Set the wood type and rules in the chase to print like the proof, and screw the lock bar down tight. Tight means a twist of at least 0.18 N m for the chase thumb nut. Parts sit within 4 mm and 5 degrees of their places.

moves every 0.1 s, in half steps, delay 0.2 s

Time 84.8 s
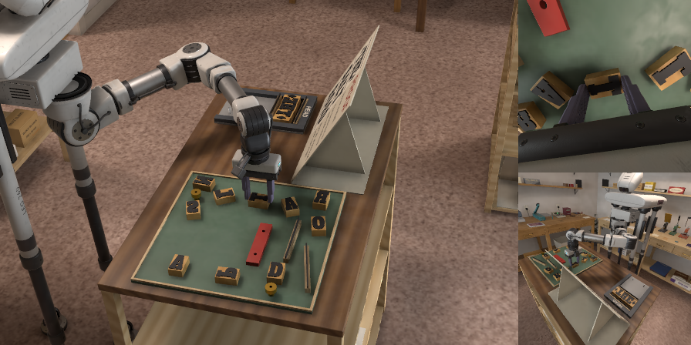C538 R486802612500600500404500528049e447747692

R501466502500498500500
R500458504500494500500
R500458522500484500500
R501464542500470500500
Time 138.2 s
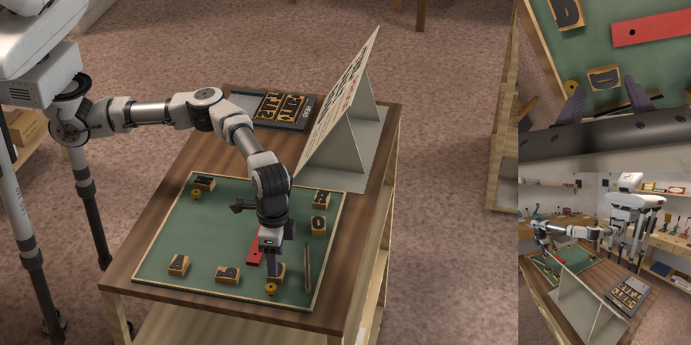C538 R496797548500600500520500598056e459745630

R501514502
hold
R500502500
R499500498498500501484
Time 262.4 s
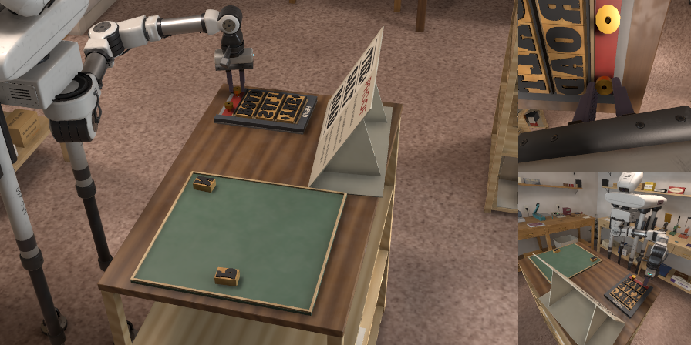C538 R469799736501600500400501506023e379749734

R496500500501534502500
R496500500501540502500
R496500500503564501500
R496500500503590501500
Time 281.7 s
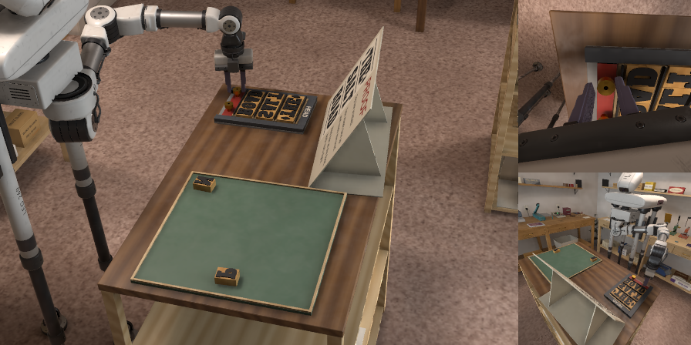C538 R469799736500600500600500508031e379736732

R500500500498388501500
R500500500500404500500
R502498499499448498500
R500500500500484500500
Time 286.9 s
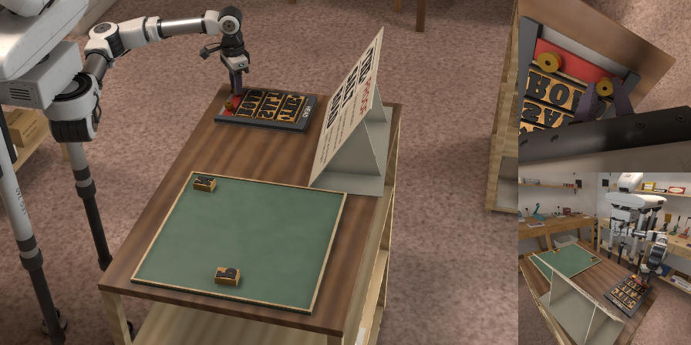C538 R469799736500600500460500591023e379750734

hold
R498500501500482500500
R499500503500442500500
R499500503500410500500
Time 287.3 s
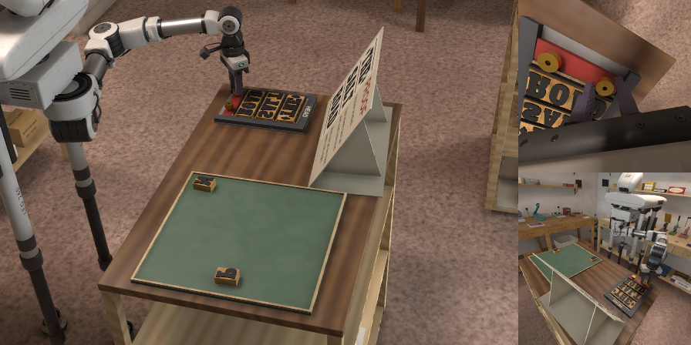C538 R469799736500600500459500591031e379750734

R498500501500396500500
R500500500498394501500
R500500500497394499500
R500500500499396498500
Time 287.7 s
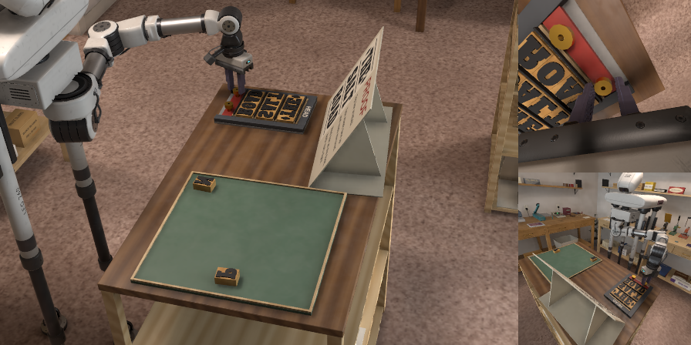C538 R469799736500600501416500555031e379749734

R500500500500396500500
R500500500498394501500
R500500500497394499500
R500500500499394498500
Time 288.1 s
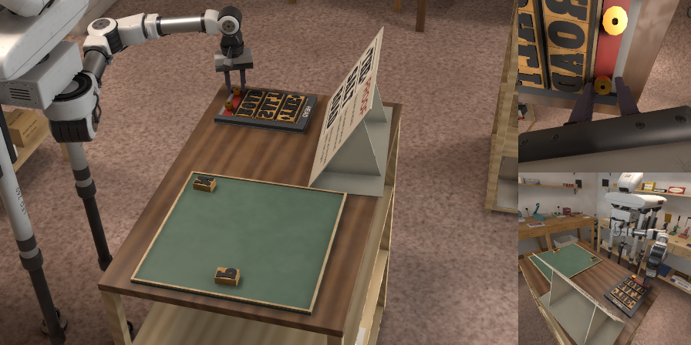C538 R469799736500600500402500480031e379746734

R500498500500394500500e497494499
R500500500500396500500
R502500499499396498500
R500500500499394498500
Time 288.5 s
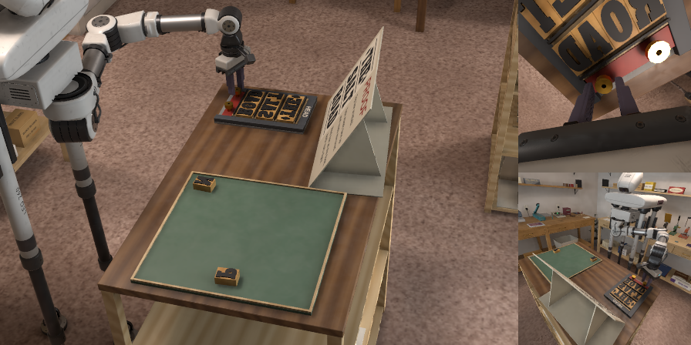C538 R469799736500600500446500416031e379744733

R500500500497394499500
R500500500497394499500
R500500500500396500500
R500500500500396500500
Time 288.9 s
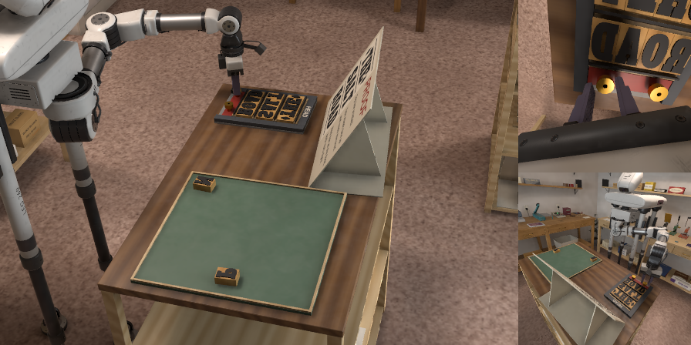C538 R469799736500600500521500402031e378742733

R502498499499394498500
R500500500497394499500
R500500500498394501500
R500500500500394500500
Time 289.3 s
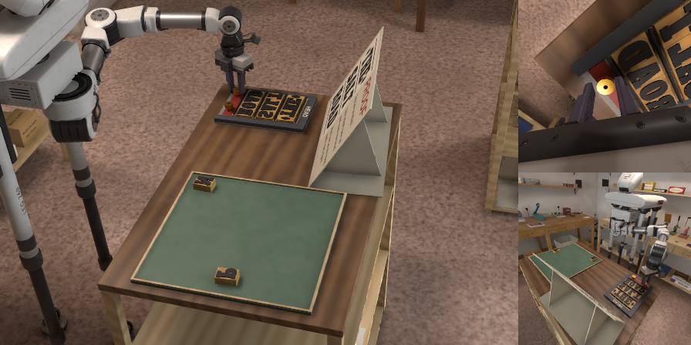C538 R469799736500600500584500445031e379738732

R500500500500396500500e500486496
R500500500499412498500
R500500500499450498500
hold
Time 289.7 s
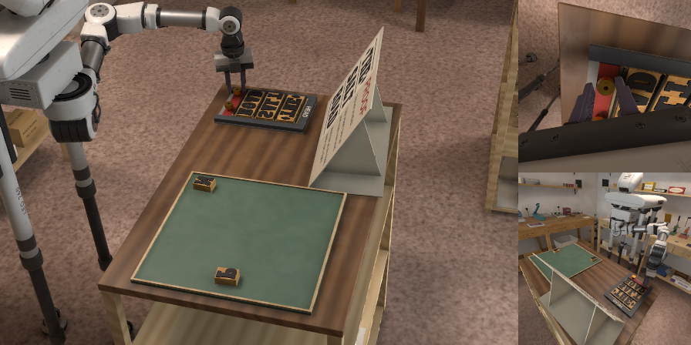C538 R469799736500600501598500520031e379734731

hold
R500500500500502500486
hold
hold
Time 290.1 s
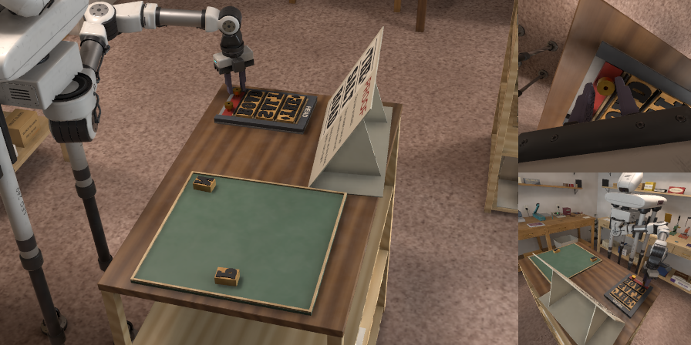C538 R469799736501600500591499541031e379733731

hold
hold
hold
hold
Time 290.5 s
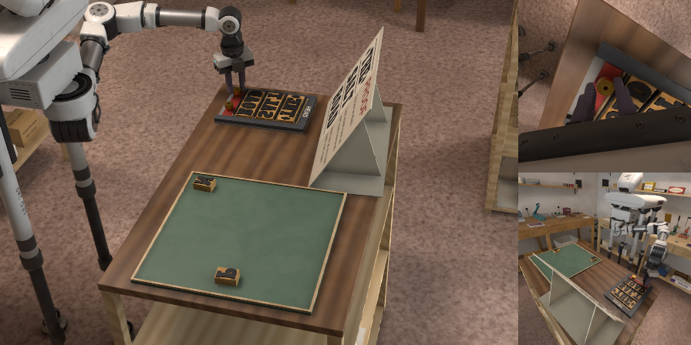C538 R469799736501600501591499541024e379733731

hold
R497500499501542502490
R497500499501586502500
R497500499501606502500
R497500499501608502500
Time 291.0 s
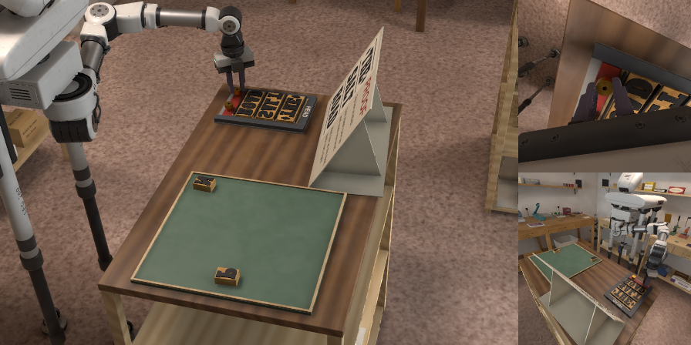C538 R469799736501600501598499521023e379734731

R497500499501608502500
R497500499501602502500
R496500500501578502500
R496500500501552502500
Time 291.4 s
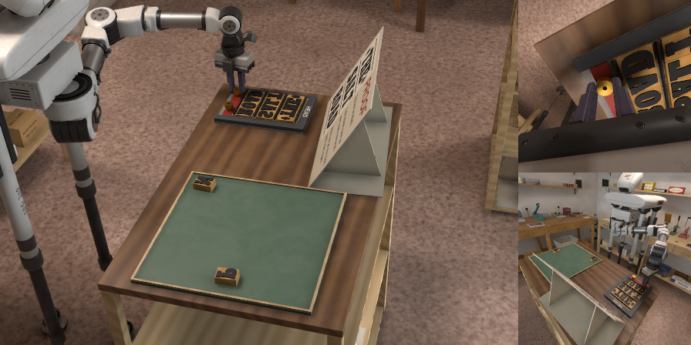C538 R469799736501600500584499446023e379738732

R496500500501540502500
R496500500501536502500
R496500500501536502500
R496500500501540502500
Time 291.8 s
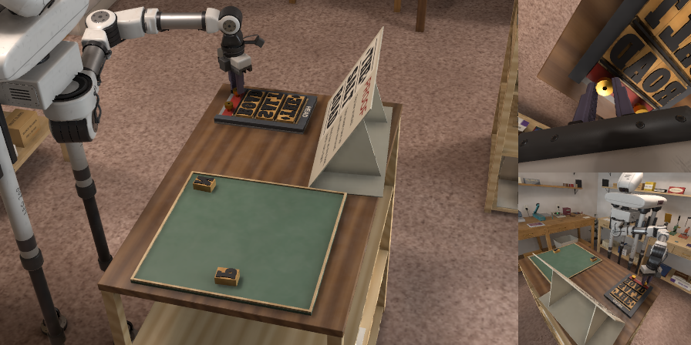C538 R469799736501600500557499418023e379740732

R496500500502564504500
R494500501504586503500
R494500501503576501500
R494500501501552502500
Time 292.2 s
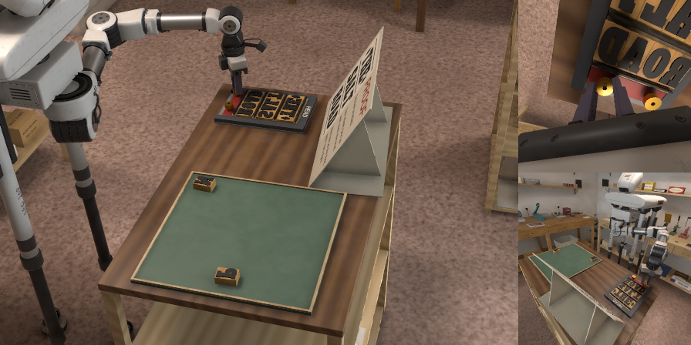C538 R469799736501600500521500402023e379741733

R495500503501538502500
R495500503501536502500
R495500503502536504500
R495500503502540504500
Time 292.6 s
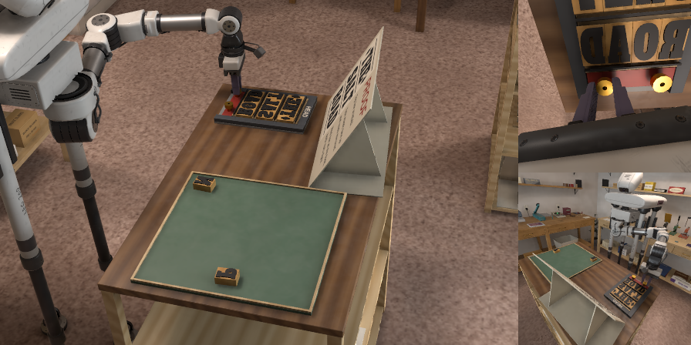C538 R469799736501600500483500402023e379743733

R495500503501564502500
R495500503501584502500
R495500503503564501500
R495500503503532501500
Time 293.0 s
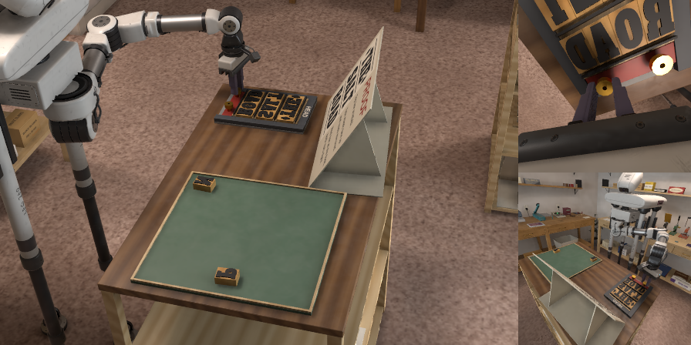C538 R469799736501600500446500416023e379744733

R496500504501514502500
R496500504501510502500
R496500504501510502500
R496500504501510502500
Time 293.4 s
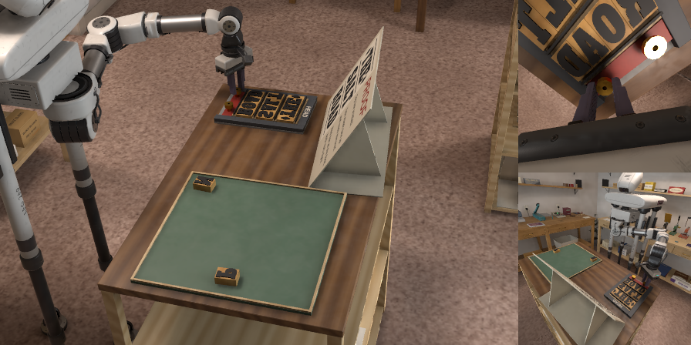C538 R469799736501600500427500431023e379745733

R496500504501516502500
R496500504501524502500
R496500504503520501500
R496500504503514501500
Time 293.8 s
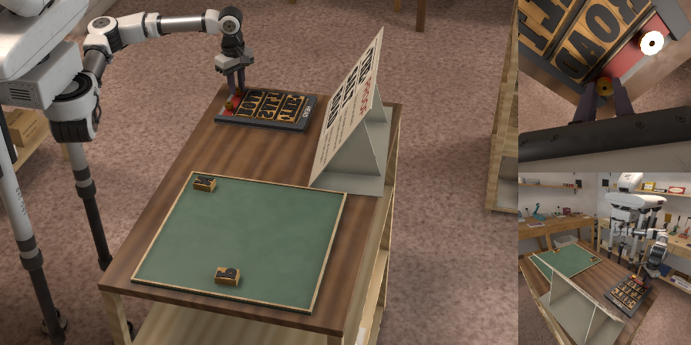C538 R469799736501600500420500440023e379745733

R496500504501510502500
R496500504501510502500
R496500504501510502500
R496500504501510502500
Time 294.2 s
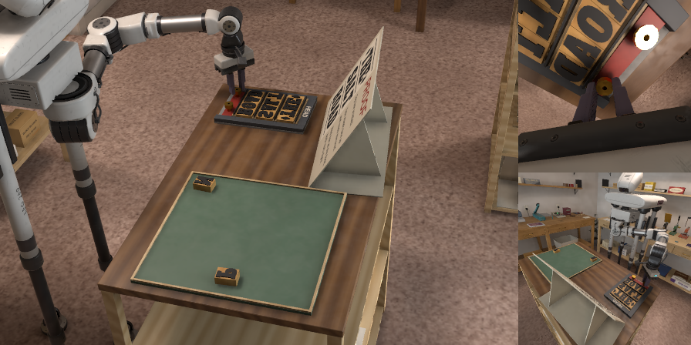C538 R469799736501600500415501448023e379746734

R496500504501510502500
R500500500500498500500
hold
hold
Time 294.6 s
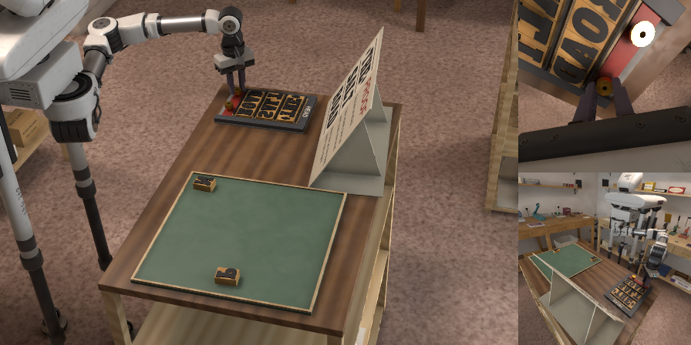C538 R469799736501600499412500453023e379746734

hold
hold
R498500501500522500500
R498500501500542500500
R500500500502532499500
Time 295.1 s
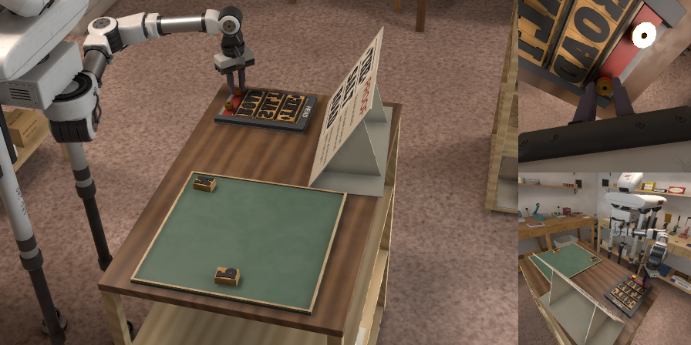C538 R469799736501600499412500453023e379746734

hold
R500500500500504500500
hold
hold
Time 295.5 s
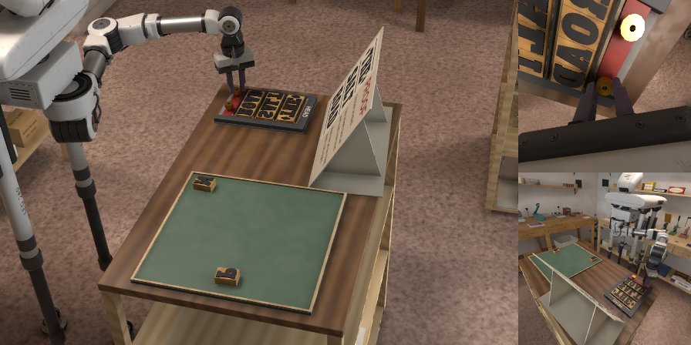C538 R469799736501600500405501469023e379746734

R500500500500502500510
R500500500500502500508
hold
hold
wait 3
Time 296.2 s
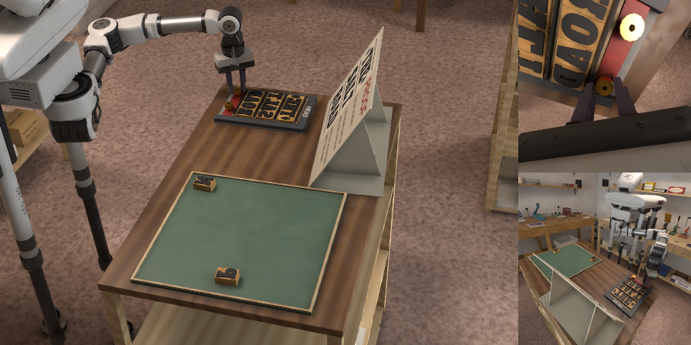C538 R469799736501600499405501470031e379747734

hold
R500490500
R500478500
R498462496
R496448491500500500539
